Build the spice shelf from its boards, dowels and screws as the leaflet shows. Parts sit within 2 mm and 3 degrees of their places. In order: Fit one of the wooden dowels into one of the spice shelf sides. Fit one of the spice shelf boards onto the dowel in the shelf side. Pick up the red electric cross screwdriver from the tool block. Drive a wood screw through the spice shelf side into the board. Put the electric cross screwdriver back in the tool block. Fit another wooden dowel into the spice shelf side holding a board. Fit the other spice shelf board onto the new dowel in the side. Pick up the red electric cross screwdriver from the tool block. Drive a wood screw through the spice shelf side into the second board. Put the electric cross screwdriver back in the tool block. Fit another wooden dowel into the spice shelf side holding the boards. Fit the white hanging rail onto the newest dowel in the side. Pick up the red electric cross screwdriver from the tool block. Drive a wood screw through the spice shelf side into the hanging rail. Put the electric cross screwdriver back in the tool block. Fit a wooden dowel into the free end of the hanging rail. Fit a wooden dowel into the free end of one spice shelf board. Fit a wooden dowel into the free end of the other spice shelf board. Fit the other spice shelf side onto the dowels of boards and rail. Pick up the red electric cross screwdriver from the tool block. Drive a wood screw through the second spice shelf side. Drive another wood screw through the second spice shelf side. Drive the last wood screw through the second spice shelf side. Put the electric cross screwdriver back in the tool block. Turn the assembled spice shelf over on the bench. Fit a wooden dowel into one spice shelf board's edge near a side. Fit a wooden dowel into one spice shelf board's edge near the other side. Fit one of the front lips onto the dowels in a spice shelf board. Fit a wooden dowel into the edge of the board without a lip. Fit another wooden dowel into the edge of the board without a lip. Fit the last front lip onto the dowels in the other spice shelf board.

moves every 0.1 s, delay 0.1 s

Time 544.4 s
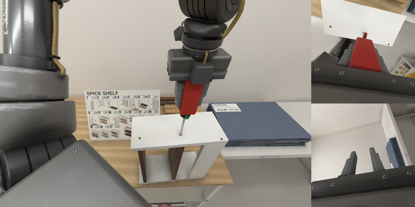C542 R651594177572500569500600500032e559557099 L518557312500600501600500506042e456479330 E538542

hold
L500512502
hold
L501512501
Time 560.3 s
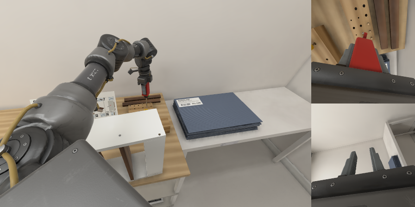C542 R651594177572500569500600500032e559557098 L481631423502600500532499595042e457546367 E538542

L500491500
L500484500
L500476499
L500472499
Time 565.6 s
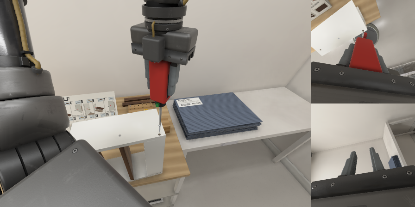C542 R651594177572500569500600500032e559557098 L501547313500600499588500452042e436478327 E538542

L500508500
L500509500
L500510500
L500510500
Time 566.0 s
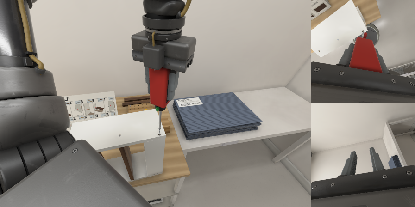C542 R651594177572500569500600500032e559557098 L501551313500600499588500452042e437480329 E538542

L499508500
L499506500
hold
hold
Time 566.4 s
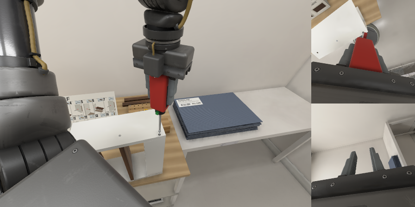C542 R651594177572500569500600500032e559557098 L501554313500600499588500452042e438481331 E538542

hold
hold
L500499500
hold
L500499501
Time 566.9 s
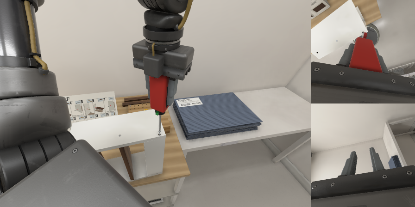C542 R651594177572500569500600500032e559557098 L501554313500600499588500452042e438481332 E538542

hold
hold
hold
hold
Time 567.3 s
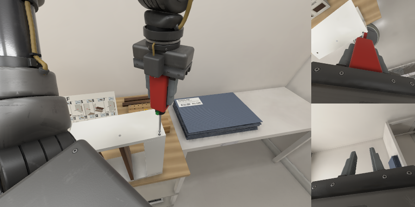C542 R651594177572500569500600500032e559557098 L501554313500600499588500452042e438482332 E538542

hold
L500501500
L500503500
L499506500
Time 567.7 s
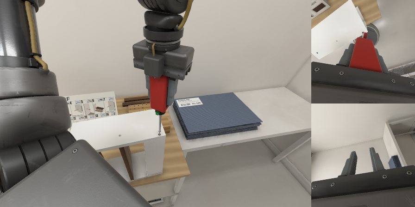C542 R651594177572500569500600500032e559557098 L501555313500600499588500452042e438482332 E538542

L499507500
L499506500
hold
L500505502
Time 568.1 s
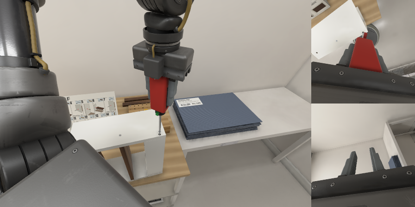C542 R651595177572500569500600500032e559557099 L501555313500600500588500452042e438482333 E538542

hold
hold
hold
hold
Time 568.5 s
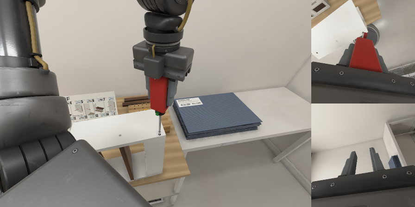C542 R651594177572500569500600500032e559557099 L501555313500600500588500452042e438482332 E538542

L500505501
hold
hold
hold
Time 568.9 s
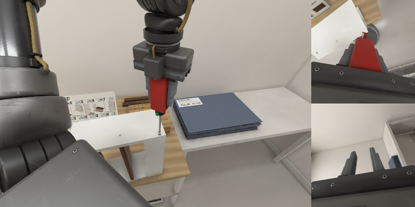C542 R651594177572500569500600500032e559557099 L501555313500600500588500452042e438482333 E538542

hold
hold
L500507500
L500509500
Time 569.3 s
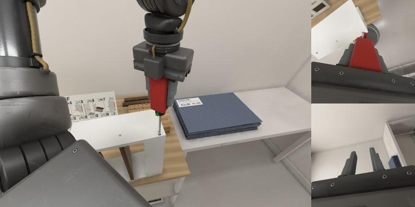C542 R651594177572500569500600500032e559557099 L501555313500600500588500452042e438482333 E538542

L500510501
L500511501
L500511502
L500511502
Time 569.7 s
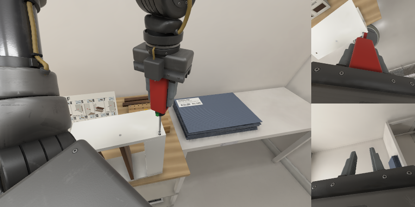C542 R651595177572500569500600500032e559557099 L501556313500600501588501453042e439482333 E538542

L500512502
hold
hold
hold
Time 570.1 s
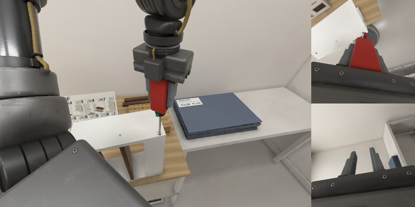C542 R651595177572500569500600500032e559557099 L501556313500600501588501453042e439482333 E538542

hold
L500511502
hold
L500511501
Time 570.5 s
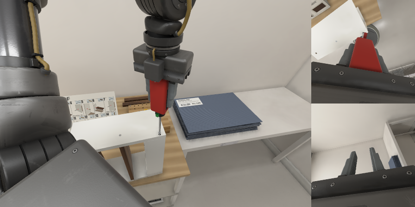C542 R651594177572500569500600500032e559557099 L501556313500600500588500453042e439482333 E538542

L500511501
L500511502
L500512502
hold
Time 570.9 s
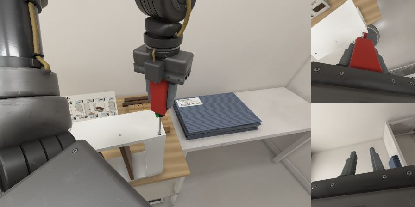C542 R651594177572500569500600500032e559557099 L501557313500600501588501453042e439482334 E538542

hold
hold
L500511502
L500512501
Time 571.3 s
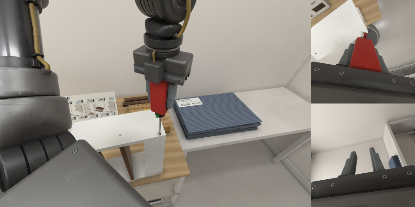C542 R651594177572500569500600500032e559557099 L501557313500600500588501453042e439483334 E538542

hold
hold
L500511502
L500512502
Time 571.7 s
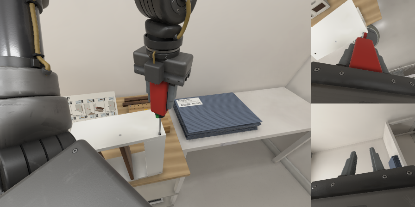C542 R651594177572500569500600500032e559557099 L501557313500600501588501453042e439482334 E538542

hold
hold
hold
L500512502
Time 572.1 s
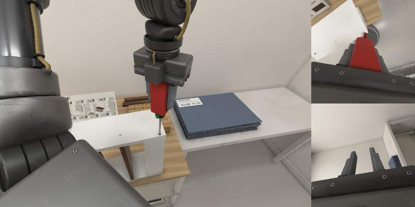C542 R651594177572500569500600500032e559557099 L501558313500600501588501453042e439483334 E538542

hold
hold
hold
L500512502
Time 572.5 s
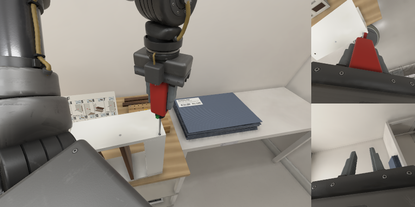C542 R651594177572500569500600500032e559557099 L501558313500600500588501453042e439483334 E538542

hold
hold
hold
L500512501
